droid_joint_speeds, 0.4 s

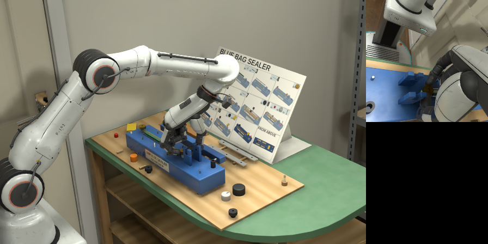R joints 5 40 70 -35 134 153, 584 -12 75, -2 1 -100, -88 48 2, 6, tips 24 47 154, 26 85 156, 9 64 89, -15 61 80, -31 59 72. Torso joints 457. Base. Camera -321 -1293 960, 52 73 -44, 80 -60 -5

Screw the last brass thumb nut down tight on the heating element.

[0.00, 0.00, 0.00, 0.00, 0.00, 0.00, 0.93, -0.016, -0.040, 0.013, -0.003, 0.037, 0.014, 0.000, 0.000, 0.000, 0.000, 0.000, 0.000, -0.003, 0.001, -0.001, 0.000, 0.000, 0.000, 0.000]
